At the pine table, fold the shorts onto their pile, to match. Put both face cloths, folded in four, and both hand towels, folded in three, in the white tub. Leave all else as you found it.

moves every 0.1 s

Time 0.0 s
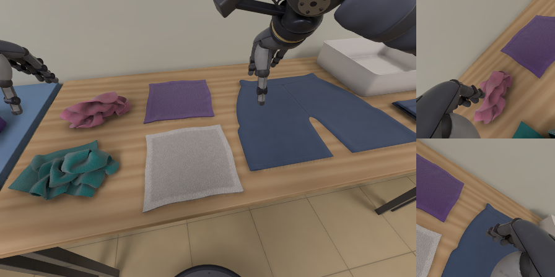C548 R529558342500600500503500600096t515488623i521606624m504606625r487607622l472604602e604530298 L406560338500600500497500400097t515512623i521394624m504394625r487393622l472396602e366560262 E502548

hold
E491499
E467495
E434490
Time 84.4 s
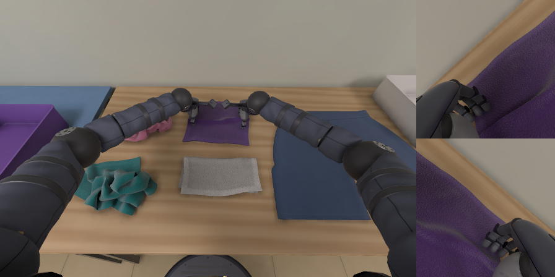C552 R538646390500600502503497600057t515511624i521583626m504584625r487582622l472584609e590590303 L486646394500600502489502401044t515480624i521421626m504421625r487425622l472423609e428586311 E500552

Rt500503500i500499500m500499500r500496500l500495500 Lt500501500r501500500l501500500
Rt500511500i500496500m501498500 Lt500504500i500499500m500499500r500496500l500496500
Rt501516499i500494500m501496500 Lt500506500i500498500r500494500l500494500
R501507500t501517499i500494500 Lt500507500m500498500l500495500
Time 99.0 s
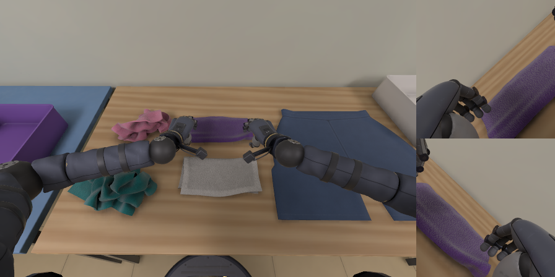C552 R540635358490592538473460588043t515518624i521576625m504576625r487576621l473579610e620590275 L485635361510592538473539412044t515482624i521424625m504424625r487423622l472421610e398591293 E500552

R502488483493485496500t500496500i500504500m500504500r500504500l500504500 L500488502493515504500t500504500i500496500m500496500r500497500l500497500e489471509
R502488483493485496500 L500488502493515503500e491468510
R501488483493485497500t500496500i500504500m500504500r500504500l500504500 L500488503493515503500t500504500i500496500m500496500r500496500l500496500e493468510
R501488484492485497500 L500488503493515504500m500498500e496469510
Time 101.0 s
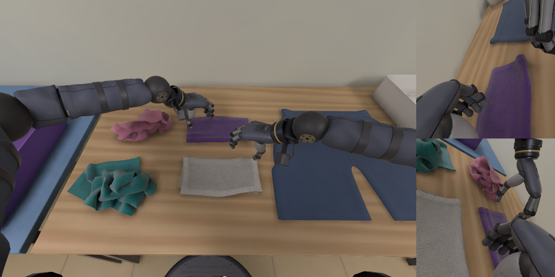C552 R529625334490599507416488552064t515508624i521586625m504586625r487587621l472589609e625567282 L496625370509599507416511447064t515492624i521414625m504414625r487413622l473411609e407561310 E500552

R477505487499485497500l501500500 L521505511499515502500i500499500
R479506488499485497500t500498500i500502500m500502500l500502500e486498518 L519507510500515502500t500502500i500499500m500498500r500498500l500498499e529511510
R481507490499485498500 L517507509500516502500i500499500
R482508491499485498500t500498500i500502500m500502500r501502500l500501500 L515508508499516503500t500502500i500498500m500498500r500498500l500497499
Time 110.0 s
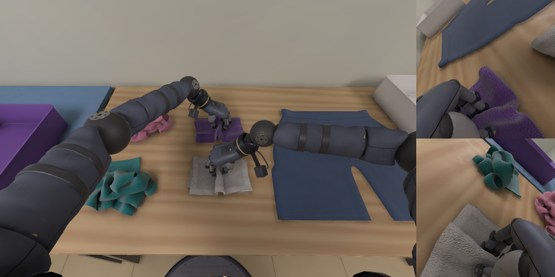C552 R511644326497600500400497500005t516540623i522560625m504561625r487557622l473557609e607575299 L512645377503600500400503500007t516460622i521438625m504438624r487443622l472442609e447579315 E500552

R500473499499500498500t502525488i498482493m500492497l500499500 L500472500r500501500
R500466500499502499500r501498500 L499465499500499501500
R502465500500505500500 L496464498500496500500
R504465501500506501500 L494465498500493499500e472481502
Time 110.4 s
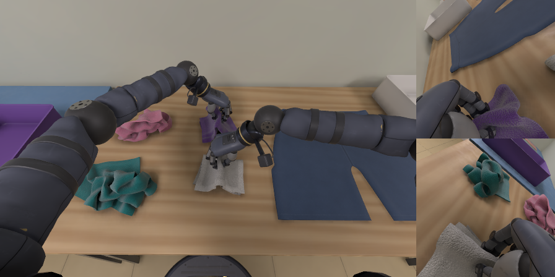C552 R512631326499600500400499503005t516541623i522560626m504561625r488555622l472556609e609569299 L511631377502600500400502497008t516460622i521439625m504438624r487443622l472442609e440572317 E500552

R506465501500507502500m500491497e511481495 L491466497500492499500t503475489e471480501
R507466502500507501500t503525488 L489467496500493499500e472482499
R508469502500507501500 L487468495500493498500m501508497e473484498
R509472502500509502500i498481493l500499500 L486471494500491498500i499518493m501509497r501502500l500501500e471483496
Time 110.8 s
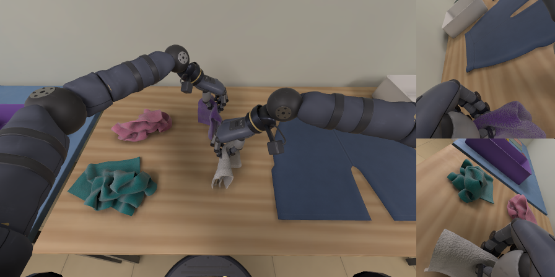C552 R515615327496600500401496515005t516541623i522560626m504561625r488555622l472556609e614561296 L506615375504600501401504484007t515460623i521438625m504438625r487443622l472442609e428564317 E500552

R509474502501512503500t503526488 L486475493501488498500t504475488
R509477502502515503500r500499499 L485477492502485497500
R509477503503516503500m501491496r500498499 L484476490503484497500t504475488i499519493
R510477503503516503500t504526487 L483477488503484497500
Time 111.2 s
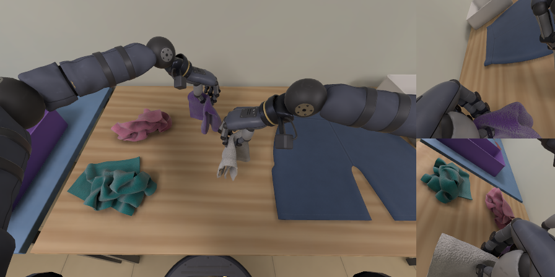C552 R519604328492600505407491537005t515541623i521560626m504561625r488555622l472555609e620557291 L500604371507600506407509463007t513460623i521439626m504438625r488444623l472443609e413556313 E500552

R510478504503517502500i499481492m501490496 L482478487502483496500m500510496
R511479504503517502500 L480479485502483496500r500502499
R511479505503517503500 L479480484502483497500
R512481505502517503500 L478480483502483497500
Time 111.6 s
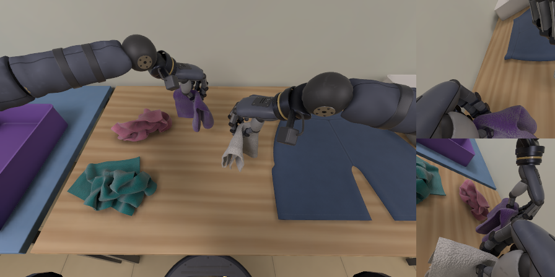C552 R524595331490599512420485558005t515541623i523559626m505561626r488554622l472555609e624553285 L491595365510599512420515442007t511460622i521439626m503438626r488444622l472443609e400549305 E500552

R512482506503516503500 L477481481502483497500l500501500
R512483507503516503500e506493492 L476482480503483497500t507475488
R513484507503517503500 L475484479503483497500m501511496
R513485507503517503500 L473485478502483497500
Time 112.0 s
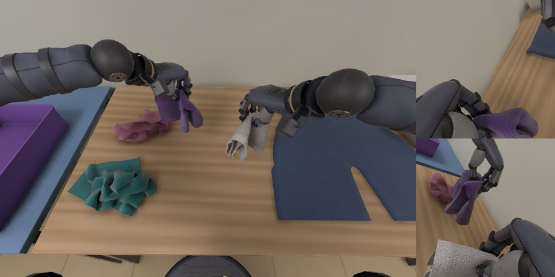C552 R529589333489598518435480574005t514541623i523559626m505561626r488554622l472555609e627552282 L482589357511598518435521427007t510459622i521439626m503437626r487443623l472444609e388545296 E500552

R514486507503516503500 L472487476502483497500
R515488508503516503500 L471488475502483497500i499518493
R515489509503517503500 L470489474502483497500r500503499
R513492508502515502500 L473491477502486497500
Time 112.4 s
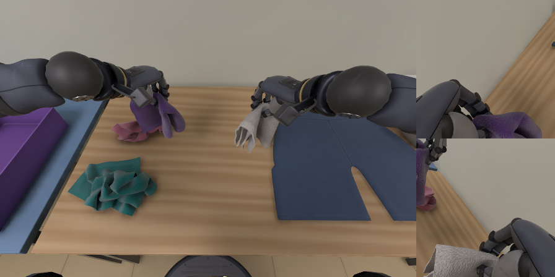C552 R536583338490596525459473587004t513541623i523559626m505562626r488555622l472555609e628551279 L468583346510596525459528413006t508459622i520440625m504437626r487443623l472444609e378546284 E500552

R510495506502511502500 L479495482501489498500
R506497504501506501500 L487497489501493499500e494497488
R503499502500503500500 Li500518493
hold
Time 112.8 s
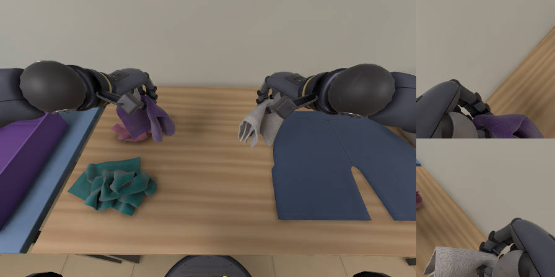C552 R538582339491596527467472590004t513541623i523559626m505562626r488555622l472555609e628551279 L463581342510596528467530410006t509459622i522441625m504437626r487443623l472444609e374545278 E500552

hold
Lt509474488
Lm501512495
Lr500504499 B500500497
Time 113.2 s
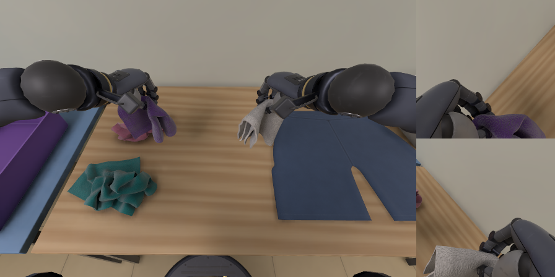C552 R538582339491596527467472590004t513541623i523559626m505562626r488555622l472555609e628551280 L463581342510596528467529410006t509459622i523441626m504437626r487443623l472444609e374545278 E500552

Ll500501500 B500500491
Lm500512495 B500500483
B500500475
B500500469
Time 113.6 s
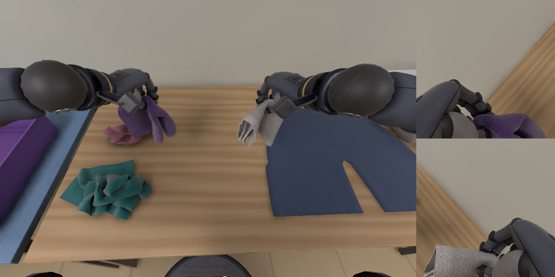C552 R538582339491596527467472590004t513541623i523559626m505562626r488555622l472555609e627551281 L463581342510596528467529410006t510459622i523441626m504437626r487445623l472445609e373545277 E500552

R501500499 L501500500 B500500462
L501500500r501502499 B500500456
B500500450
R501500500 B500500445
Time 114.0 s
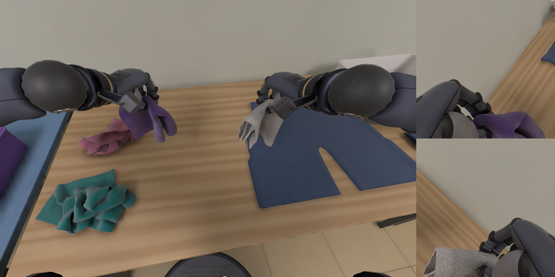C552 R538582339491596527467472590004t513541623i523559626m505562626r488555622l472555609e627551282 L463582342510596527467529410006t511459622i523440626m504438626r487445622l472445609e373545276 E500552

B500500440
B500500434
R501499499 L501500499 B500500430
Lt507474488 B500500426
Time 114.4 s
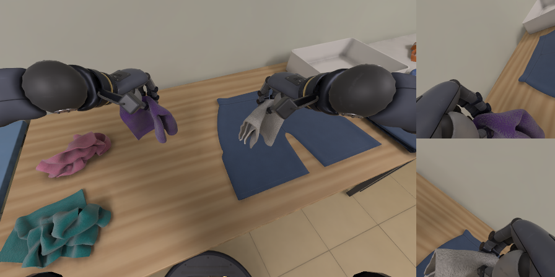C552 R539582339491596527467472590004t512541623i523558626m505562626r488555622l472555609e627551282 L464582342510596527467529410006t512459623i523440626m504438626r487445622l472445609e373545275 E500552

Rl500499500 B500500423
L500499500 B500500420
B500500418
B500500417
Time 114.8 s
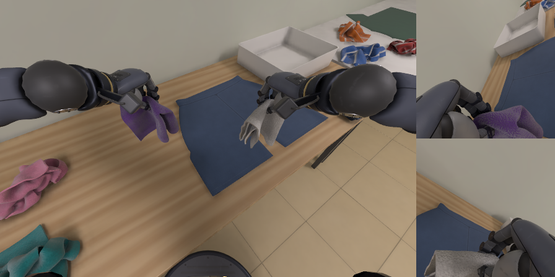C552 R539582339491596527467472590004t512541623i523558626m505562626r487555622l472554609e626551283 L464581342510596527467529410006t514459623i523439626m504438626r487446622l472445609e372545274 E500552

B500500416
Lr500501500 B500500415
Li497520492 B500500415
B500500416
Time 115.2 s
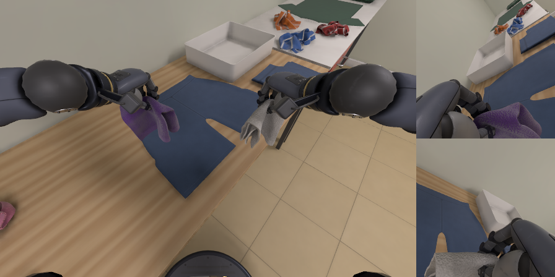C552 R539582339491596527467472590004t511541623i523558625m505562626r487555622l472554609e628551279 L464581342510596527467529410006t515459623i522439626m504439626r487447622l472445609e374545279 E500552

B500500418
B500500420
B500500423
B500500426
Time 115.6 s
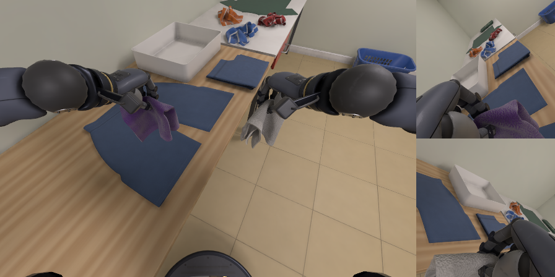C552 R538582339491596527467472590004t511541623i523558625m505562626r487555622l472554609e626551282 L463581342510596527467529410006t516459623i521438626m504439626r487447622l472445609e373545275 E500552

B500500430
B500500434
B500500439
B500500445
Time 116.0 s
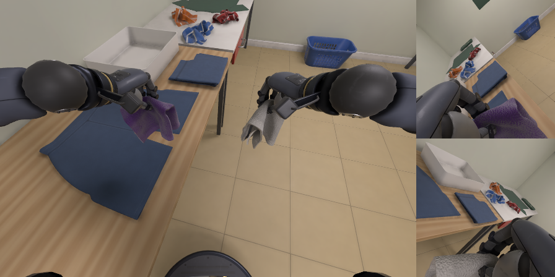C552 R538582339491596527467472590004t511541623i523558625m505562626r487555622l472554609e628551279 L463581342510596527467529410006t517459623i521438626m504440626r487447622l472445609e374545279 E500552

R499500500 B500500451
B500500456
B500500462
L499500499 B500500470
